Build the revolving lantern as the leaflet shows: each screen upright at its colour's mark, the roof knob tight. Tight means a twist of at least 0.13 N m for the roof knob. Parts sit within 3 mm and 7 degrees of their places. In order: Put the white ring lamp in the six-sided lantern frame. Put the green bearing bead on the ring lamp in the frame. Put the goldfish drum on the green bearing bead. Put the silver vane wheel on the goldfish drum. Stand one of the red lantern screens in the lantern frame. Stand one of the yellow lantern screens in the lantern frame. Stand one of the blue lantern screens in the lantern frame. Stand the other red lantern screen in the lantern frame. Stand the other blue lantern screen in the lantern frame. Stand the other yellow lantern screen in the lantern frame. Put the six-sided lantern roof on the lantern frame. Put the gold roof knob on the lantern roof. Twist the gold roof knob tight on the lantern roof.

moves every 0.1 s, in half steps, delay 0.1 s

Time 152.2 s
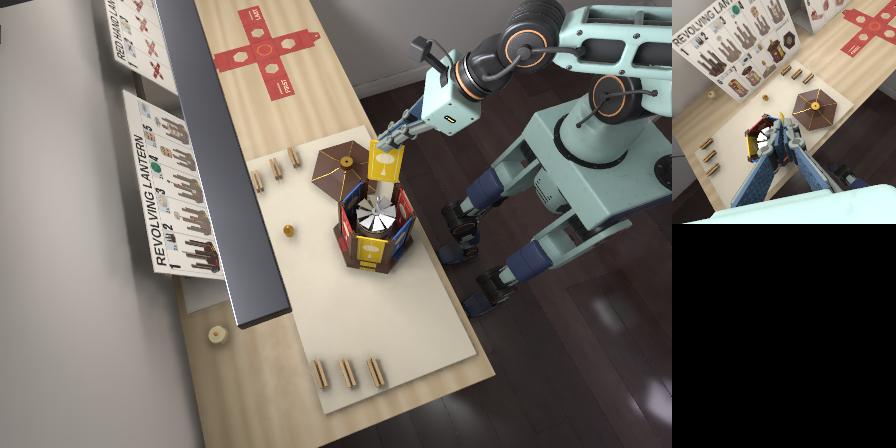C564 R517644356447585509517501599002e636570320

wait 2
R499502502
R498506504
R497508503
R498510499
R501512498
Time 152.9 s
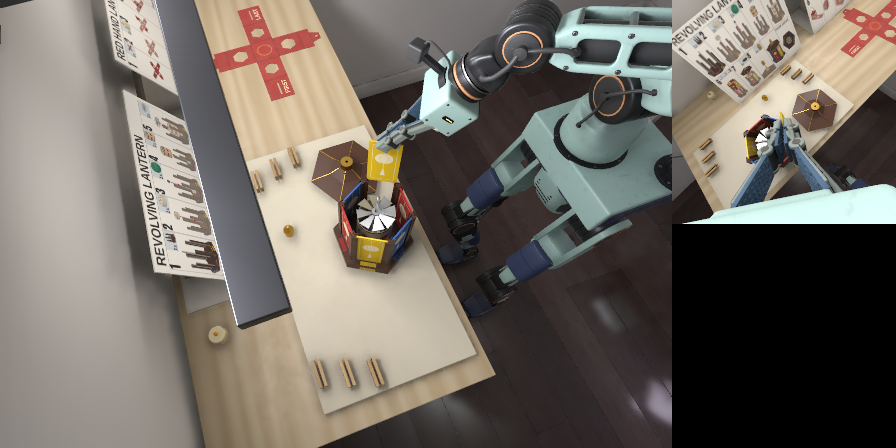C564 R517646357447585509517500599002e635570320

R500510500
R500508500
R500506500
R500504500
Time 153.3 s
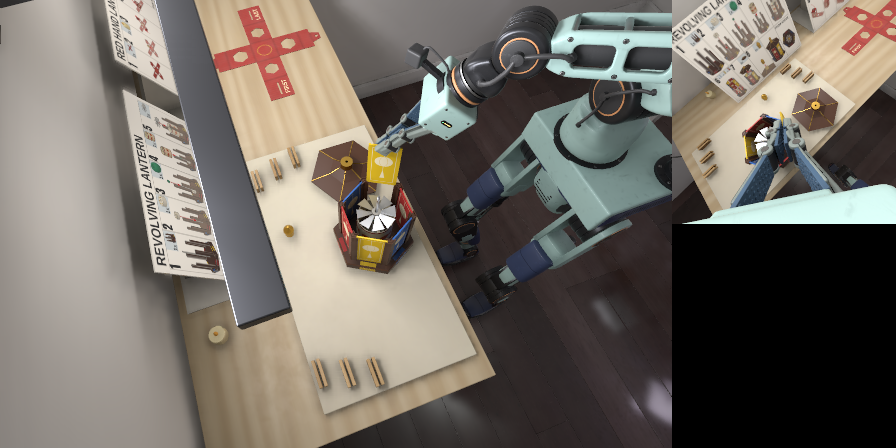C564 R517648357447585509517501599002e634570320

hold
hold
hold
R503514499
R503528499499500502500
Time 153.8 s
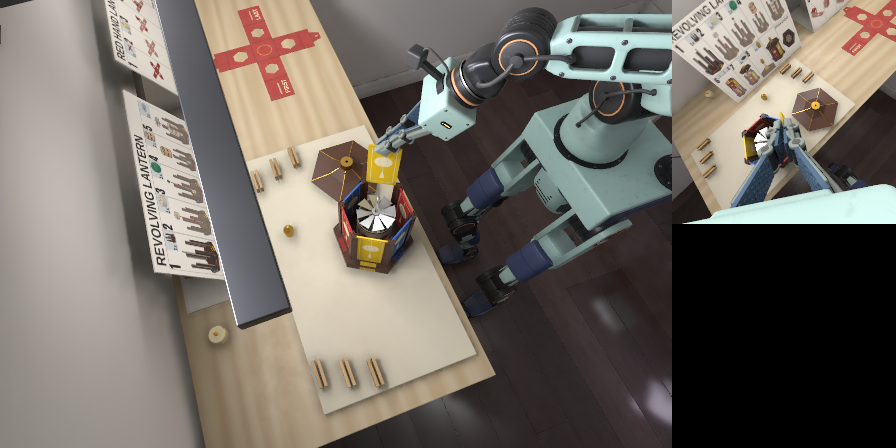C564 R517648357447585509517500599002e634570320

R503536499501500503500
R503536499501500503500
R503540499
R503544499
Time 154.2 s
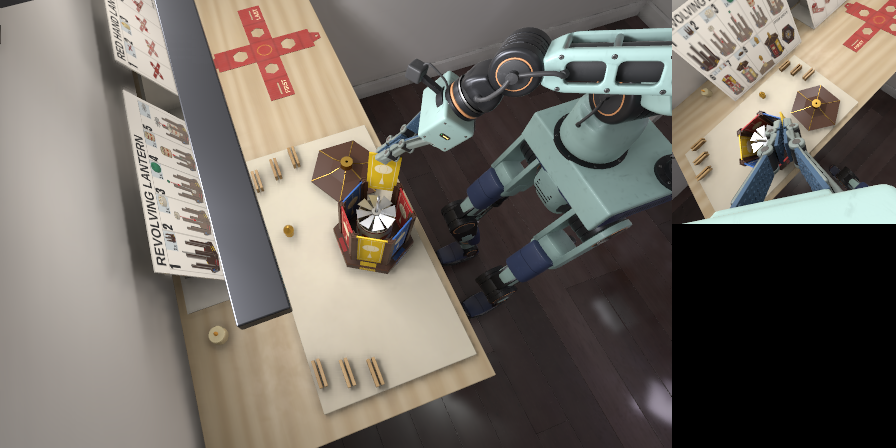C564 R518655356446584509517500599002e634569321

R500548500e480488511
R500552500e474486517
R500554500500500500500e470482520
R502552501e467482523
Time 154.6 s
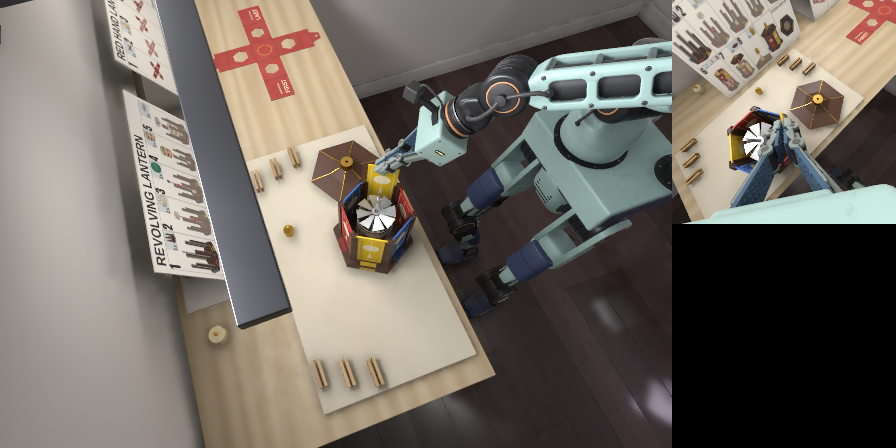C564 R518666356446584509517500599002e629567323

R502550501e464482524
R500542500500500500500e465484527
R500528500e474488522
R502516501e486492514
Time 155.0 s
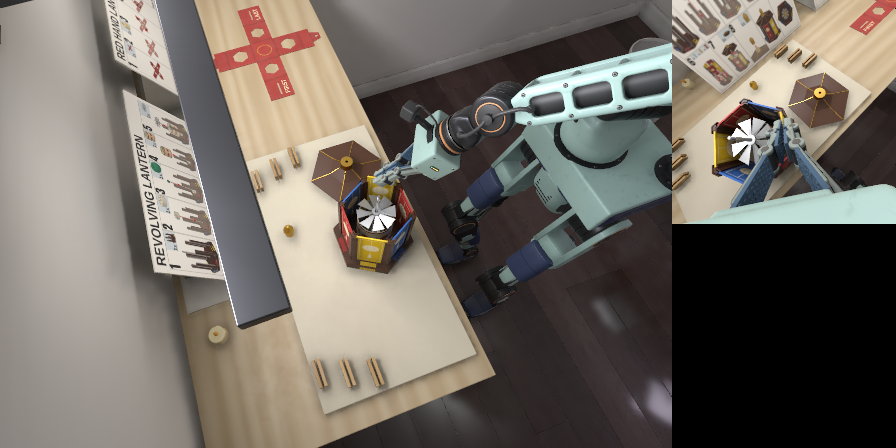C564 R518677356446583510517500598002e621564328

R503508499e493496508
R500504500500500500510e496498505
R501502498501500498507e497500501
Re500500500
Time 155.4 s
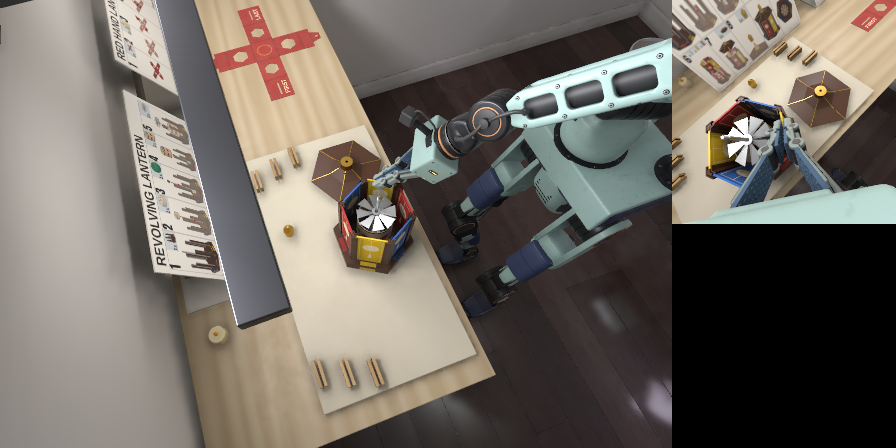C564 R518679356446583510517500598002e619562330

R500500500e501500498
Re501502498
hold
hold
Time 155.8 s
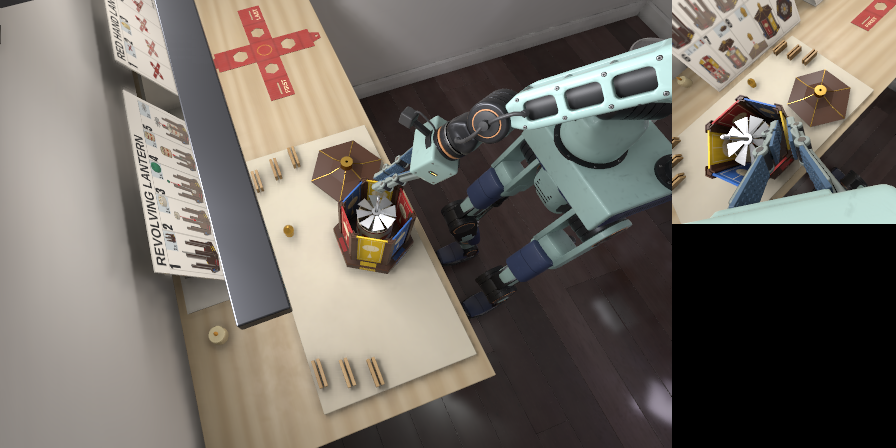C564 R518679356446584510517500598013e619563330

hold
R500482500
R499462502
R497452507500502504500
R492456520501506509511
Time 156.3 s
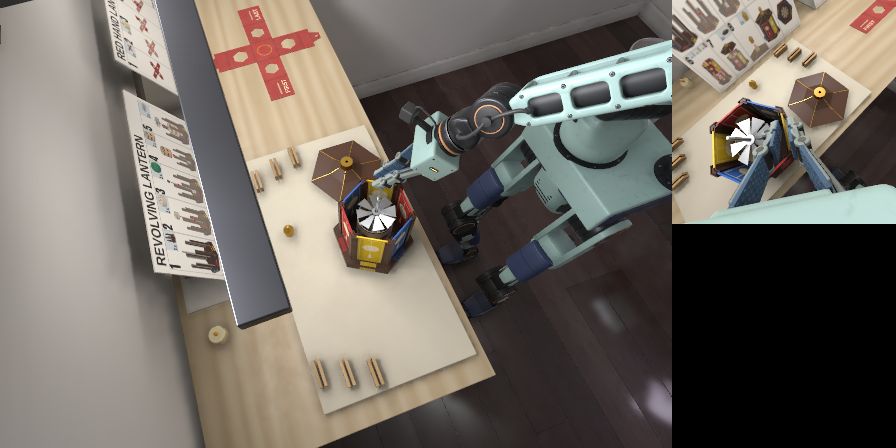C564 R518675356446584510517500598013e623564328

R482484540502508512500
R473510556505510515527
R482532560505512509500
R492526540504508506500
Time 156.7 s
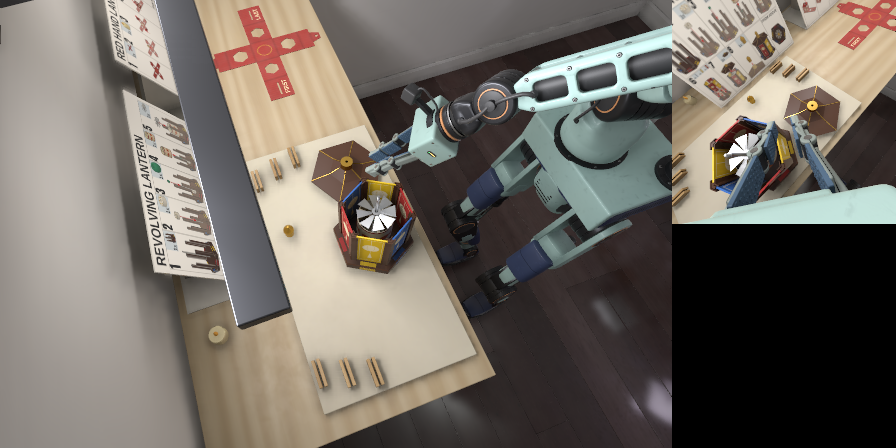C564 R514671364440579514523500597032e621560335

R492508520503504510500
R487500516502504512500
R488510514503504510500
R490516515501504507500
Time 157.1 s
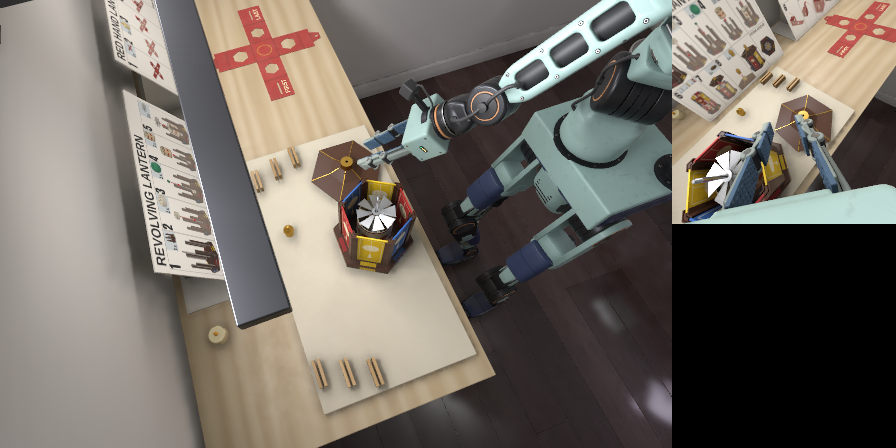C564 R512674371436574519528499596040e611553356

R492516520500504506500
R492516519501504507500
R487528527504508510510
R476554542508514516500
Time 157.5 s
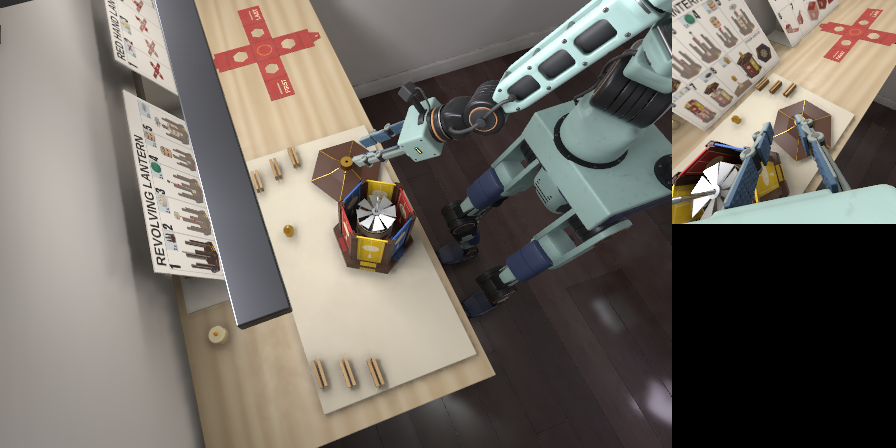C564 R509678375432570522531500595040e604554357

R472572547508514518500
R477572536506510517500
R485552522504506512500
R492530510
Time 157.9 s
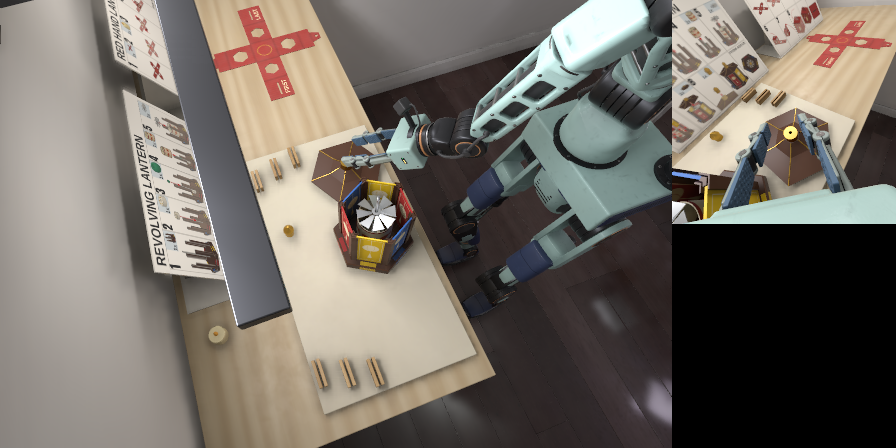C564 R504691383427560531539500592050e583566347

R497514503500502500500
R499506502
R500504500
hold
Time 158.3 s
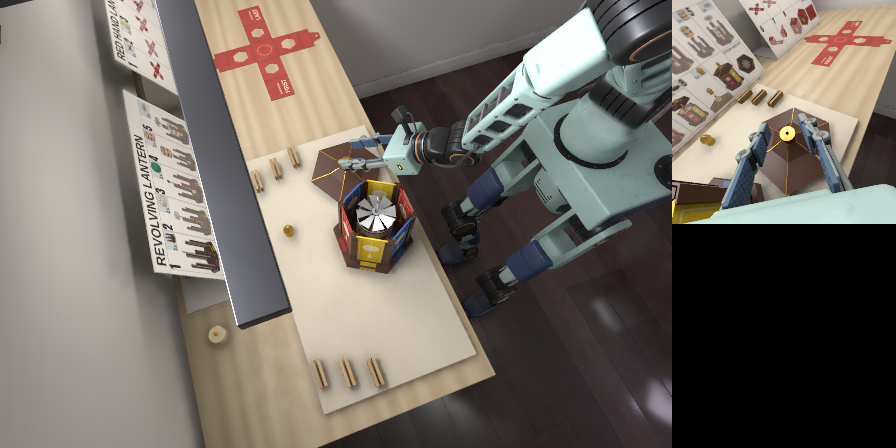C564 R503696384426559533541500591050e578571345

hold
hold
R495514502
R490528504e473528487
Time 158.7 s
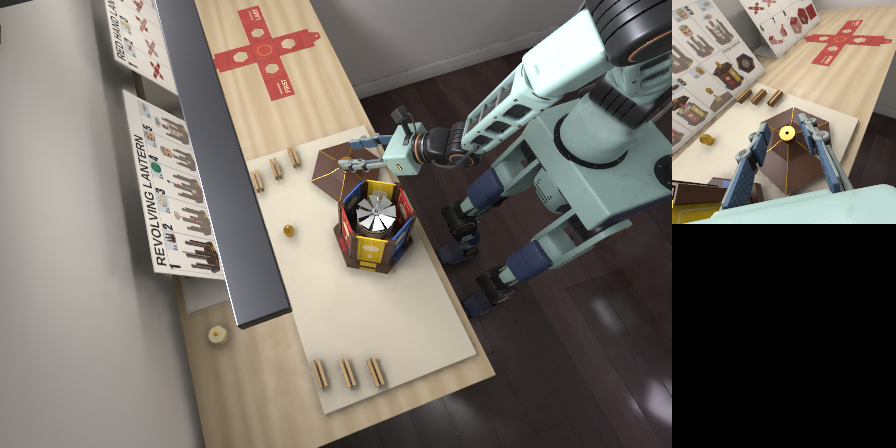C564 R503696384426559533541500591050e578571345

R490534504
R495532502
R497524501
R498514499500498500500
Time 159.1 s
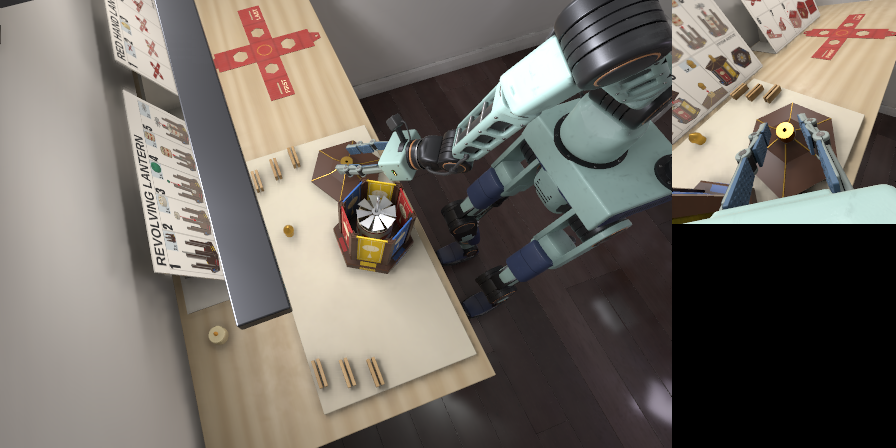C564 R501704385426559533541500591050e571578342

R500506500
R501504503
hold
hold
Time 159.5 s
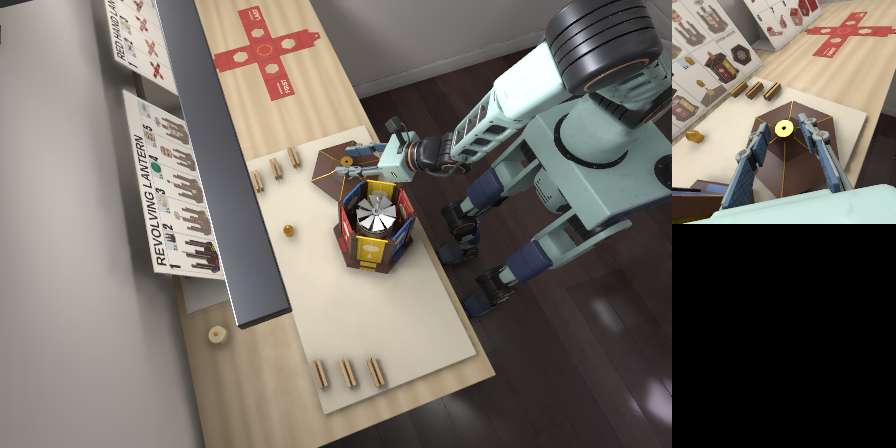C564 R501705385426559533541500591050e570580342

R500500500500500500465
hold
hold
hold
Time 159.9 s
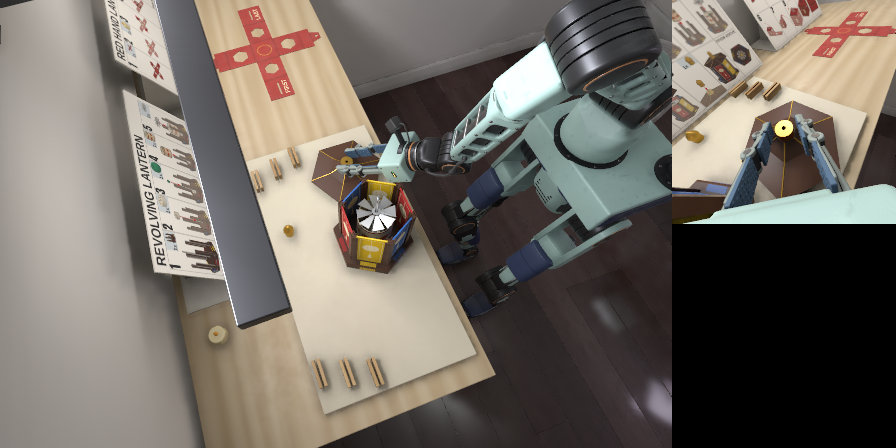C564 R501705385426559533541500591034e569580342

hold
hold
hold
hold
R500482500500502500500
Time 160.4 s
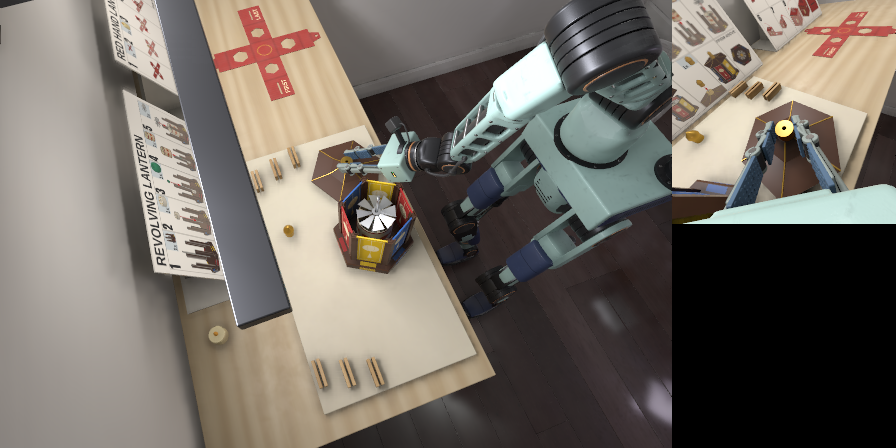C564 R501705385426559533540500591029e569580342

R501460498500504500500
R502432496500508500500
R502412496502510501500
R503402493501514503500e594440497
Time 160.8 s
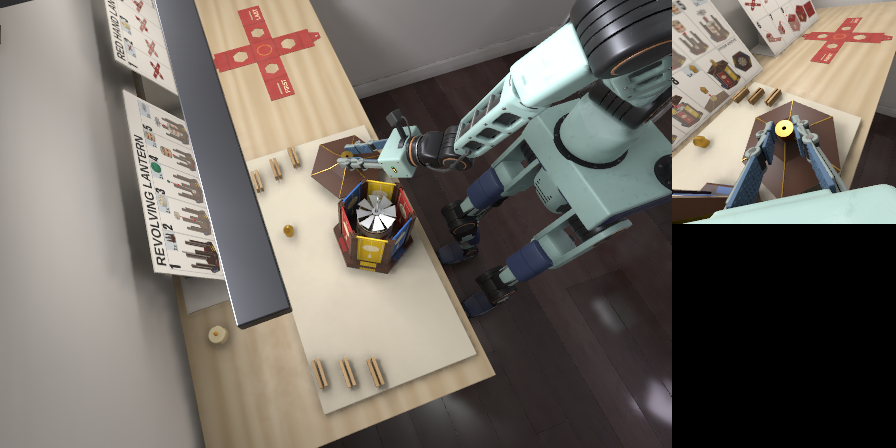C564 R501697385427559535543500590029e577573344

R503400486499516502500
R505398478499518502500
R505400472501518503500
R506404464502518501500
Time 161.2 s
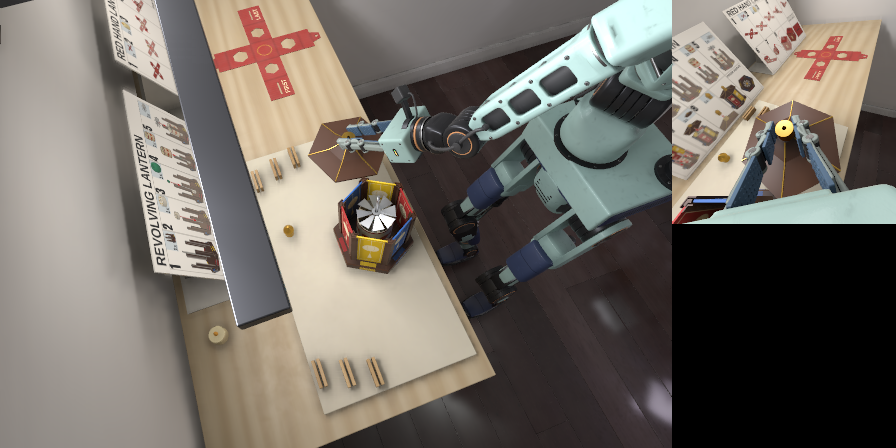C564 R502675382431559543553501585029e598560345

R510408459500518500500
R515412452500520500500
R518418445502520501500
R520428430502518501500
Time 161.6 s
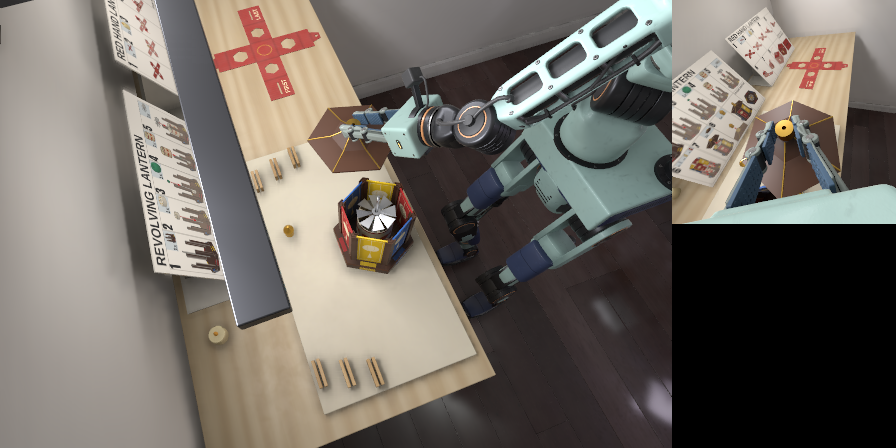C564 R505654373438559551564501577029e611553354

R521438422502518501500
R525454413503518499500
R528476405503518499500
R527506407502516501500
